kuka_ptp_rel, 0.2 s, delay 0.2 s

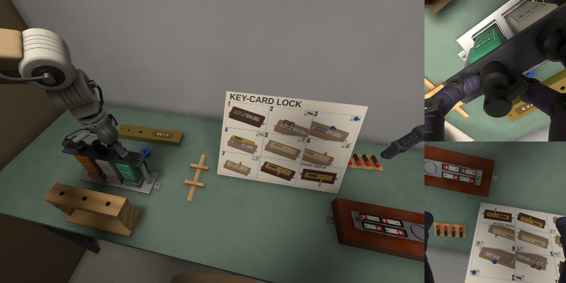R joints -18 138 37 119 -72 43 59, 310 -357 374, 0 0 -100, 0 100 0, 126, tips 0 -74 146, 0 74 147. L joints 111 35 -126 98 -60 8 21, 437 291 174, 11 -2 -99, 65 76 5, 26, tips 0 22 145, 0 -21 146. Torso joints 616. Base. Head 3 49. Camera 94 3 633, 66 3 -75, 5 -100 0

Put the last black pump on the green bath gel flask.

R: PTP_REL {A1 0.12, A2 0.07, A3 0.01, A4 -0.09, A5 -0.09, A6 0.16, A7 -0.10}
L: PTP_REL {A1 -0.51, A2 -0.36, A3 0.07, A4 -3.28, A5 -0.36, A6 4.04, A7 -26.97}
L: GRIP(11.0)
SET_torso({t1 -0.9})
